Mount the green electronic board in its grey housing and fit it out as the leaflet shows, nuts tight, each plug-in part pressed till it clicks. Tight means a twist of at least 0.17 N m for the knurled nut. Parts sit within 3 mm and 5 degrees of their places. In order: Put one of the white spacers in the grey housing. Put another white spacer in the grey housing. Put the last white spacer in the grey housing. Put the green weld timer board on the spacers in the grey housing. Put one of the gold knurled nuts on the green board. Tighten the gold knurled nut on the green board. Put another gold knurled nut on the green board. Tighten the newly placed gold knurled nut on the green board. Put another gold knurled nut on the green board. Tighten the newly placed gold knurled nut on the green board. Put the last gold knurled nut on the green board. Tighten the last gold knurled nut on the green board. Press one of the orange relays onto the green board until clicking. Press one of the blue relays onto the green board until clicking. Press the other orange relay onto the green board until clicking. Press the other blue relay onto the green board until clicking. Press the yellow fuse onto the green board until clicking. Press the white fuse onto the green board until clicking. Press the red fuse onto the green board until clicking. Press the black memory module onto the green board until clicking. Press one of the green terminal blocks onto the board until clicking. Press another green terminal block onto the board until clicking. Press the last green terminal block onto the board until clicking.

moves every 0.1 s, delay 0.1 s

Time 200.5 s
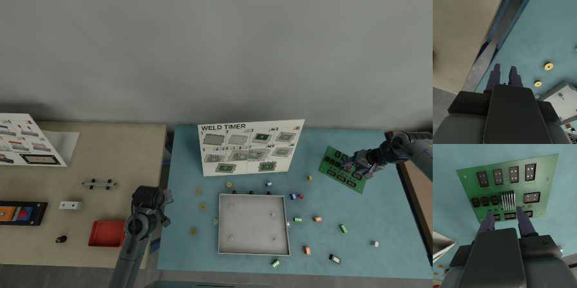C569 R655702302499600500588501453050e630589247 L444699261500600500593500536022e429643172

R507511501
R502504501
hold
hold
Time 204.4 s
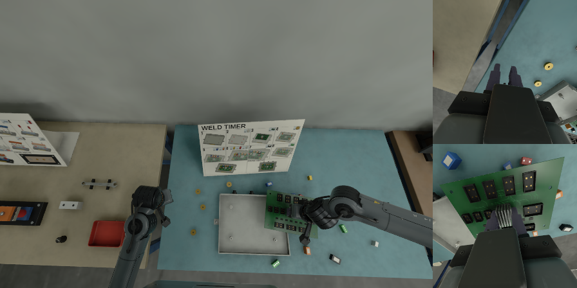C569 R576698250500600500599500483030e637590229 L444698261500600500593500536022e429643172

R449500486500495500500
R452501488500495500500
R456503489500495501500e463529533
R461505491500495500500
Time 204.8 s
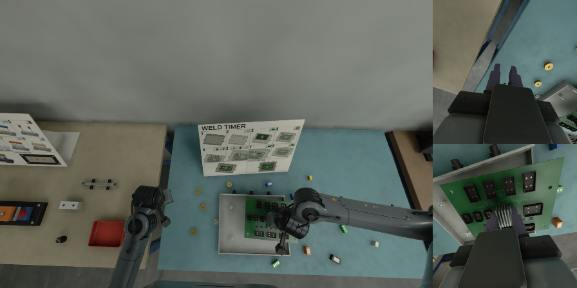C569 R553699243500600500600500492030e625605244 L443698261500600500593500536022e429643172

R469507493500496500500
R478510495
R489509497500499500500
R496504499
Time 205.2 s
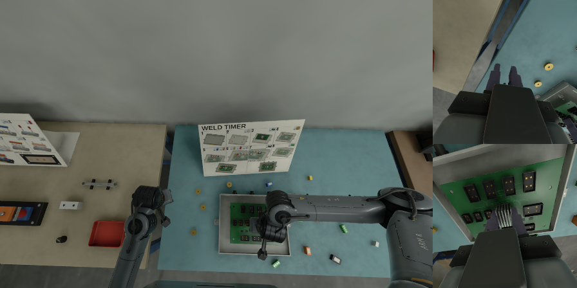C569 R539702240500600500600500497030e611615253 L443698261500600500593500536022e429643172

hold
hold
hold
hold
R500502500
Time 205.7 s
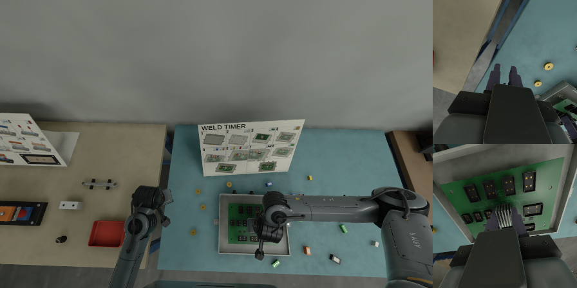C569 R538703240500600500600500498030e610616253 L443698261500600500593500536022e429643172

R501504500
R501504500
R500503500
R500503500
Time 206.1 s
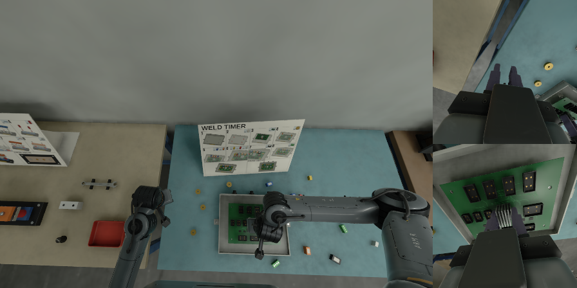C569 R539705240500600500600500498030e610616253 L443698261500600500593500536022e429643172

R500503500
R500502500
hold
hold
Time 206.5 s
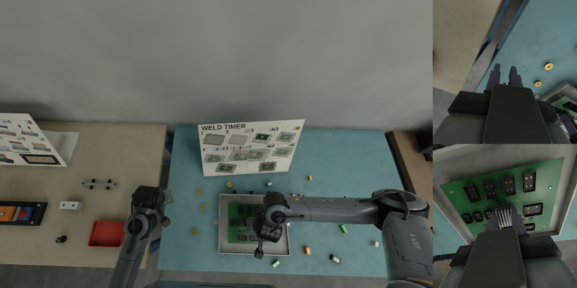C569 R538706240500600500600500498030e610617252 L443698261500600500593500536022e429643172

R500503500
R500506500
hold
hold
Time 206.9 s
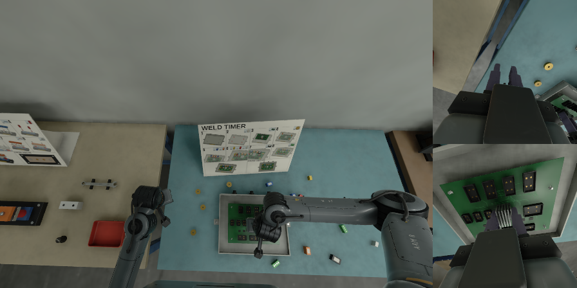C569 R538708240500600500600500498030e610617252 L443698261500600500593500536022e429643172

hold
hold
R500500500500500500515
R500500500500500500508
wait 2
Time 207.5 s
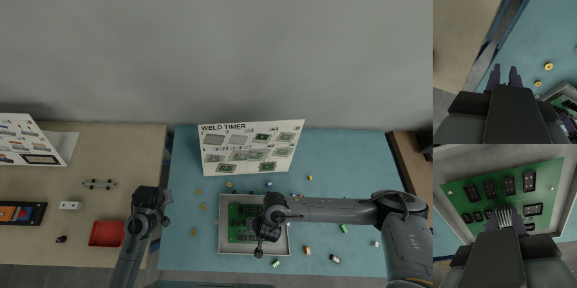C569 R538708240500600500600500498030e610617251 L443698261500600500593500536022e429643172

hold
hold
hold
hold
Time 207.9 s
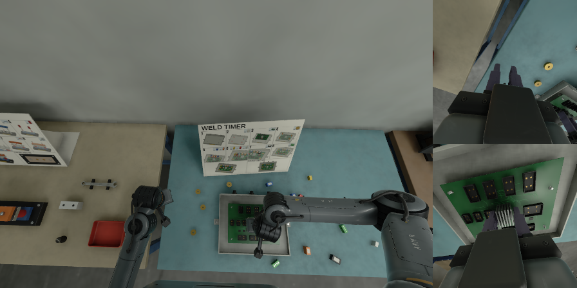C569 R538708240500600500600500498038e610617251 L443698261500600500593500536022e429643172

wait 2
R500491500
R500483500
R500481500
R499483500e500510488
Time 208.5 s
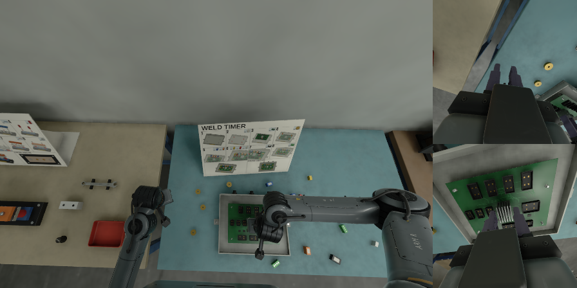C569 R538703240500600500600500498038e610616252 L443698261500600500593500536022e429643172

R500489500e501514482
Re500507491
hold
hold
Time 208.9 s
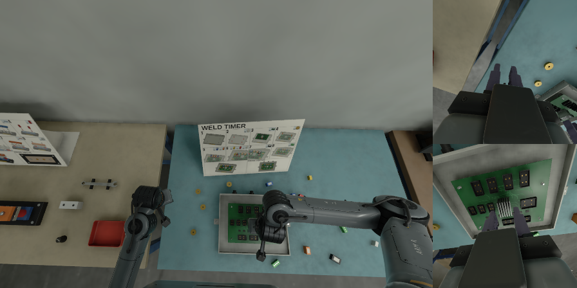C569 R539699240500600500600500498038e611619248 L443698261500600500593500536022e429643172

B500500499
B498502491
B495506477
B491509462
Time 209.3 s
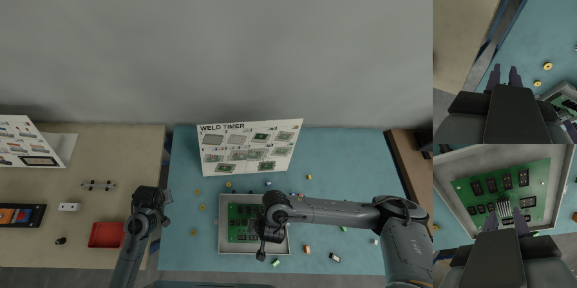C569 R539699239500600500600500497038e611620248 L444698262500600500594500535022e429643172

B489512449
B487515440
B486517434
B485517432
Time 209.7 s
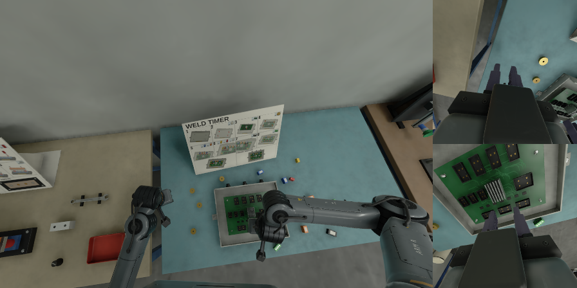C569 R542698236500600500600500493038e614618245 L448697261500600500595500532022e431641171

B486516434
B488515440
B490512451
B492509464
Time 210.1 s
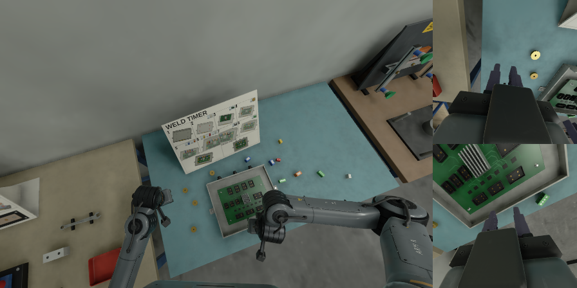C569 R547696235500600500600500495038e619616245 L452695259500600500594500534022e436639169

B495505479
hold
hold
R501497501e502502495 L490500505 B500500500
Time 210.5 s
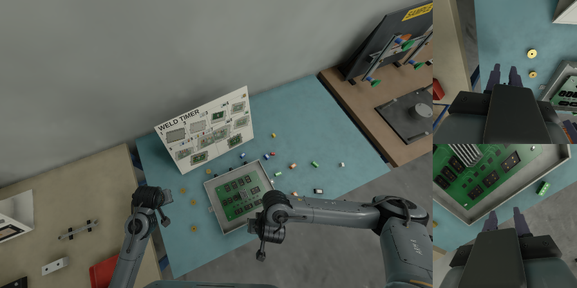C568 R541698240500600500600500496038e614619248 L447697263500600500594500534022e431642174

R501495500500500501500e503504491 L478500510
R500496499e503503493 L465499515
L456499520
L451499522
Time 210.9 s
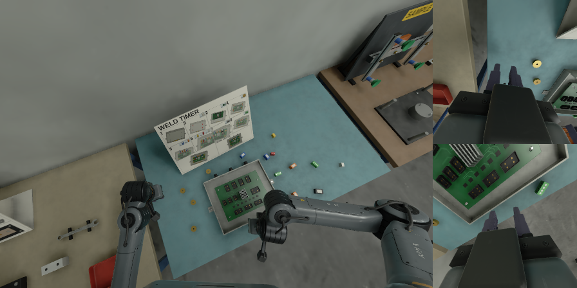C568 R542697240499600500600501496038e615620245 L435697268501600500594499534022e438644176

L452499521
L462499516
L474500511
R501500500 L487500506
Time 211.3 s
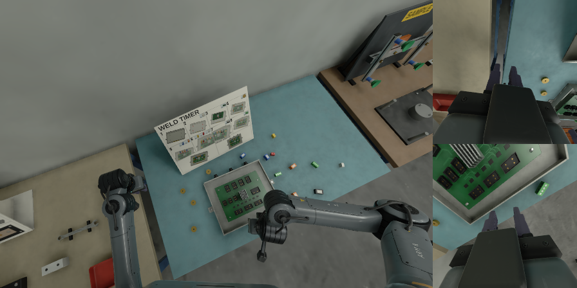C568 R542697240499600500600501496038e615620245 L417697276501600500594499534022e445648189

L496500502
hold
hold
hold
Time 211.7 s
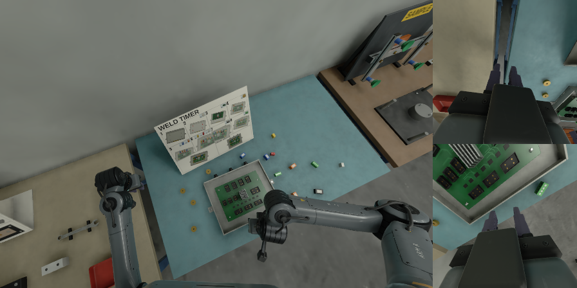C568 R542697240499600500600501496038e615620245 L415697277500600500594500534022e444648191

hold
R499500500
R495501500500499501500
R488502501501497503500
R480503501503496504500
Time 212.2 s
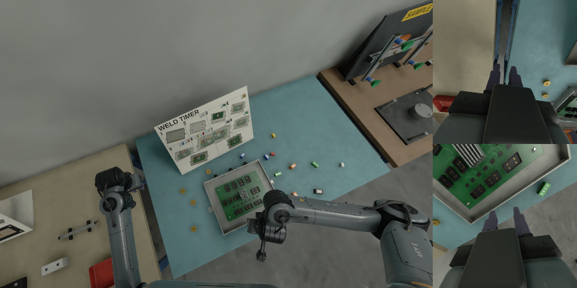C568 R540697240498600500600502498038e614620245 L415697277500600500594500534022e444648191

R472503502504495505500
R465504503504493507500e489514494
R460503504506492508500e488516490
R456502504507492508500e485518490
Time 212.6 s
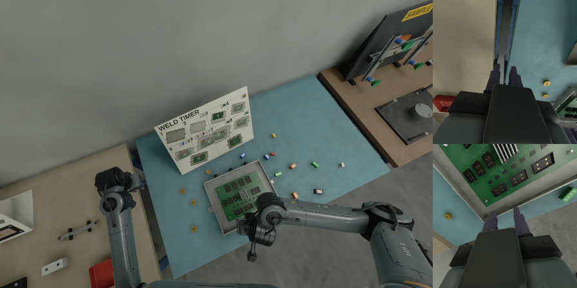C568 R527699241489599506599511507038e610624244 L415697277500600500594500534022e444648191

R452500506508492507500e481520490
R451499507509492506500e479520487
R452497507509493505500e478520484
R455496507509494503500e477520482
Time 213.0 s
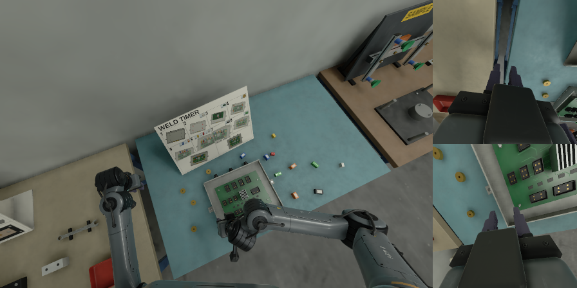C568 R506699244478596516596518521038e601633239 L415697277500600500594500534022e444648191

R458495507509495501500e475520481
R463495506507495499500e474518481
R468495503505496496500e473516480
R474496501503497494500e472513480
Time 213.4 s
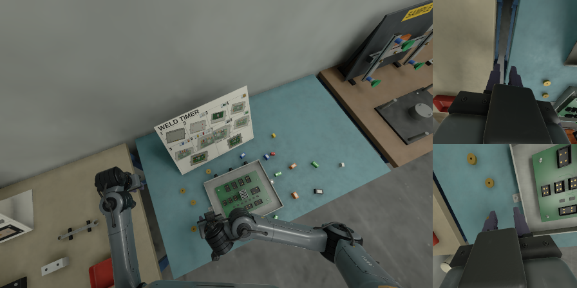C568 R489697247477594524594515530038e590642230 L415697277500600500594500534022e444648191

R479497498500497493500e473512481
R484498495498496492500e474510480
R488500491496496492500e475509480
R491501488494497492500e476507481
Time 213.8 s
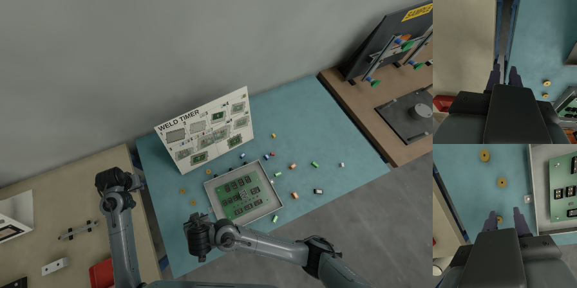C568 R480697245487597522593505535038e577648220 L415697277500600500594500534022e444648191

R493500486492497493500e478504482
R494499485492496494500e481503483
R495500485492496495500e483502485 L500500500
R496500487492497496500e486501488
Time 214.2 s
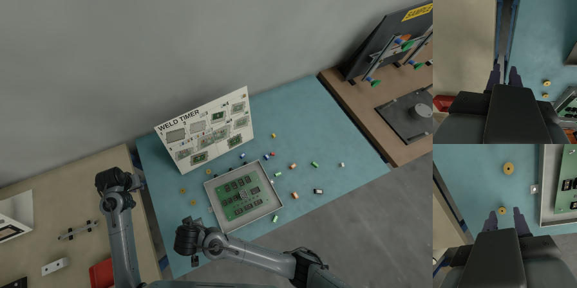C568 R477697239496599509591500540038e567651211 L415697277500600500594500534022e444648191

R497499489494498497500
R499499492496498498500
R500500496497499499500
R500500498
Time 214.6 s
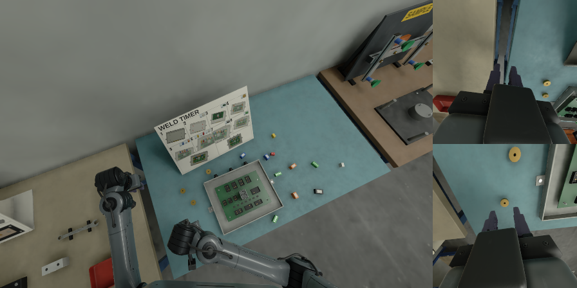C568 R476697235500600500590500543038e562651207 L415697277500600500594500534022e444648191

hold
hold
hold
R500510500500501500508
R500521500500502500500
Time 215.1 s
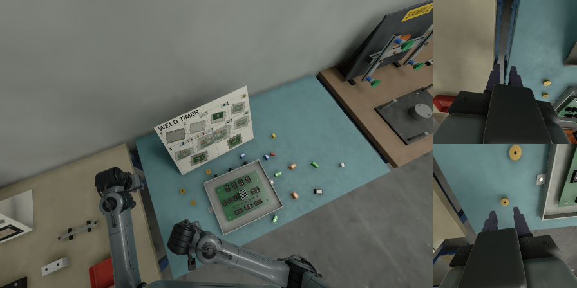C568 R476697234500600500590500543038e561651206 L415697277500600500594500534022e444648191

R500524500
R500521500500501500500
R500512500
hold
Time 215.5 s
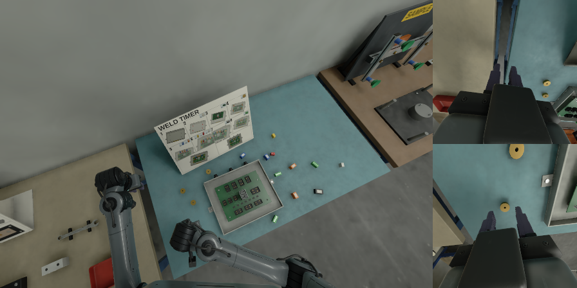C568 R476705234500600500591500542046e562651206 L415697277500600500594500534022e444648191

R500500500
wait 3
R500507500
R500514500500500500486
R500515500
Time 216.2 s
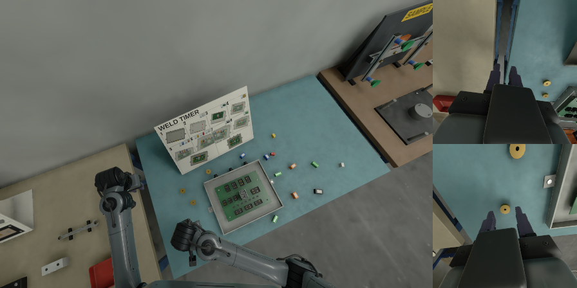C568 R476708234500600500591500541046e562651206 L415697277500600500594500534022e444648191

R500513500
R500508500
hold
hold
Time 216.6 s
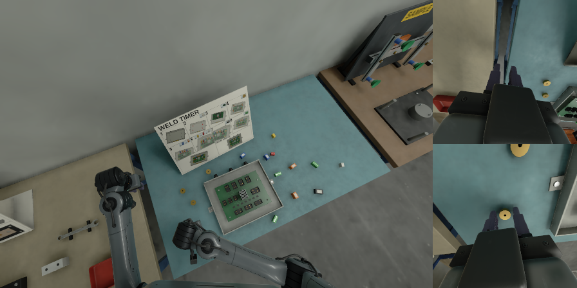C568 R476714234500600500591500541031e562651206 L415697277500600500594500534022e444648191

R500500500500500500481
hold
hold
hold
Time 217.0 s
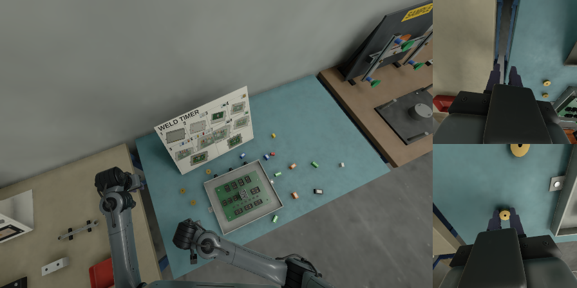C568 R476714234500600500591500541023e562651206 L415697277500600500594500534022e444648191

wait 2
R502490500
R505480502500498500500
R516474506500493500500
R528471510500488500500
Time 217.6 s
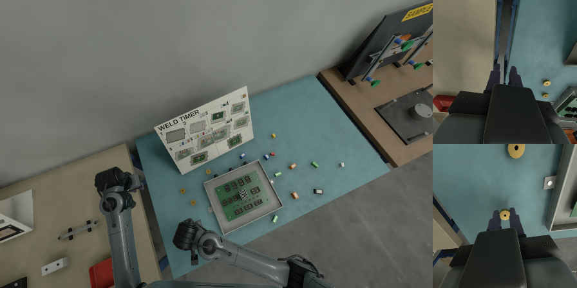C568 R478708235500600500590500544022e563651205 L415697277500600500594500534022e444648191

R538478513500485500500
R542487515500484499500
R543494516500483499500
R543498516500482500500
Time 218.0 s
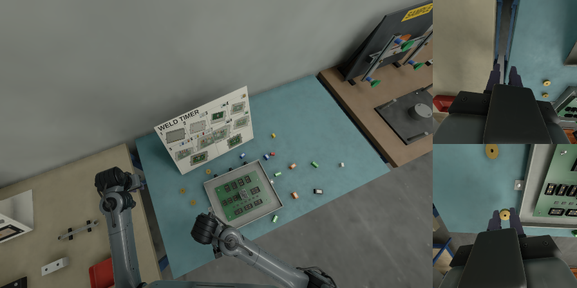C568 R494699241500600500577501563022e572650198 L415697277500600500594500534022e444648191

R543500515501482500500
R542500515501483499500
R542500516500483499500
R542500517500482500500
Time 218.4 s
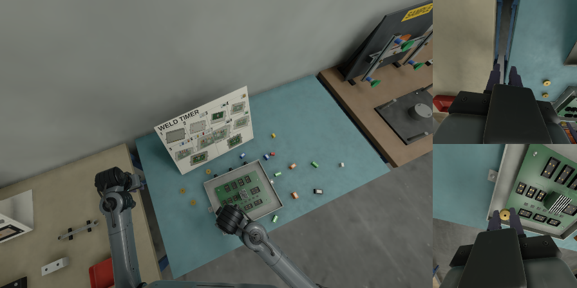C568 R511699247500600500560500580022e578647186 L415697277500600500594500534022e444648191

R542500516501482500500
R542500516501483499500
R542500517500483499500
R542500517500482500500
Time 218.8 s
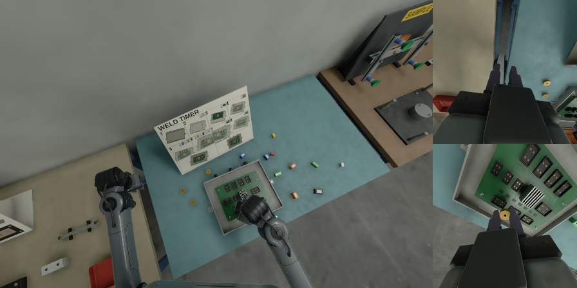C568 R533699255500600500533500594022e573644175 L415697277500600500594500534022e444648191

R541501516500483500500
R540502515500484499500
R536504514501485499500
R531507512501487499500
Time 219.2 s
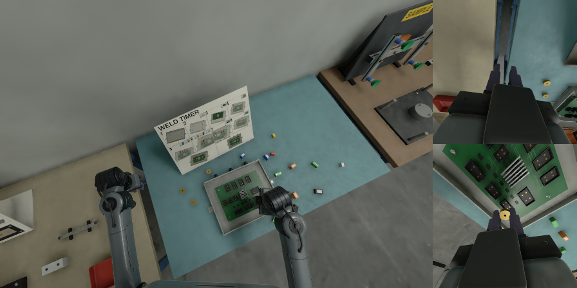C568 R551700261500600500508500600022e559644172 L415697277500600500594500534022e444648191

R523510509500490500500
R514510506500494500500
R506506503
R503502501500499499500
